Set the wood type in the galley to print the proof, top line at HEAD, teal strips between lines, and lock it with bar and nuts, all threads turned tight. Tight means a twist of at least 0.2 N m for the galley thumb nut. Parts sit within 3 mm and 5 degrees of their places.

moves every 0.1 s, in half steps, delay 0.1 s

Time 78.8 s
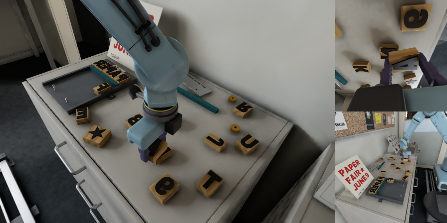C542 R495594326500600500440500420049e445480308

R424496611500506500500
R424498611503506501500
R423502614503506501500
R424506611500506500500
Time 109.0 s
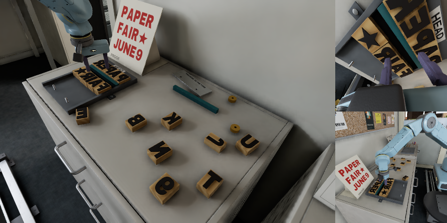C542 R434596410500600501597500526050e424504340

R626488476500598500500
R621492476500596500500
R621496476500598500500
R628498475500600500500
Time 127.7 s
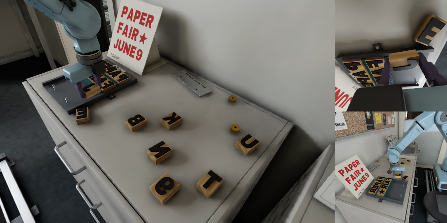C542 R442597384499600500434500425049e409492333

R473510513502510499500
R491504504
hold
hold
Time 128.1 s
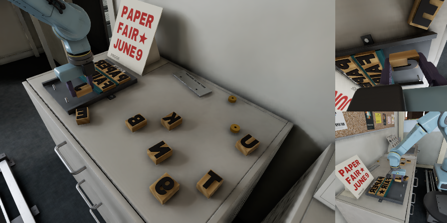C542 R436599387500600501429500430049e402495335

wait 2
R502510499498500501500e496510506
R502520499
R500526500
R501524497501500502500
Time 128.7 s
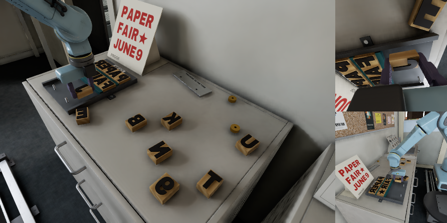C542 R436601387500600500429500430049e402496336

R503520496
R505516496
R503510496
hold
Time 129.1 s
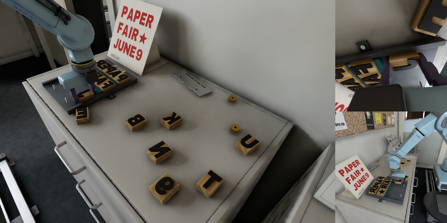C542 R437606386499600500429499430049e404498338

hold
hold
R500502500500500500510
R500502500500500500505
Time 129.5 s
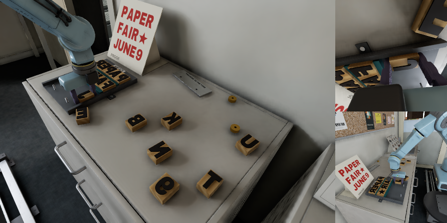C542 R437606386499600500429499430050e404498338

hold
hold
R502496499
R503492501
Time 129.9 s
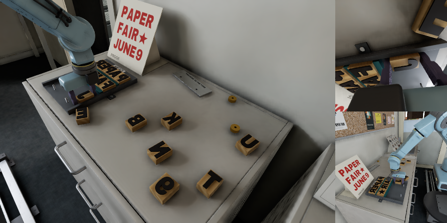C542 R437606386499600500429499430055e404499338

R503482501
R501470502
R511464495500492500500
R533470485500480500500
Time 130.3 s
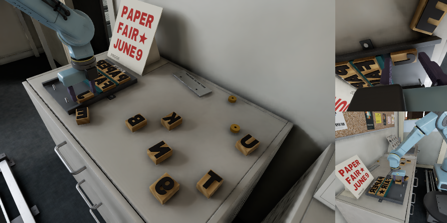C542 R438601386499600500430499429055e404497336

R561476471500458500500
R589478455500430500500
R606480448500414500506
R617484442500406500500
